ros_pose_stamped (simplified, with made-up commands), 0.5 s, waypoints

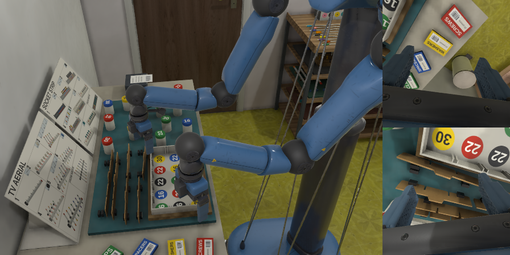R 504 -392 131, 0 0 -100, 0 100 0, 94. L 551 30 219, 0 0 -100, 0 100 0, 94. Base. Camera 903 613 1042, -41 -67 -62, -84 55 -3
right_pose: {position: {x: 0.5043, y: -0.3917, z: 0.1311}, orientation: {x: 0.000, y: -1.000, z: 0.000, w: 0.001}}
right_gripper: {position: 0.0940}
left_pose: {position: {x: 0.5506, y: 0.0301, z: 0.2187}, orientation: {x: 0.000, y: -1.000, z: 0.000, w: 0.001}}
left_gripper: {position: 0.0940}
base: {forward: 0.0000, left: 0.0000, turn_left: 0.000}

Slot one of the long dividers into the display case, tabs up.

right_pose: {position: {x: 0.5038, y: -0.3921, z: 0.1313}, orientation: {x: 0.000, y: -1.000, z: 0.000, w: 0.000}}
left_pose: {position: {x: 0.5500, y: 0.0297, z: 0.2191}, orientation: {x: 0.000, y: -1.000, z: 0.000, w: 0.000}}
base: {forward: 0.0393, left: 0.0086, turn_left: 0.040}
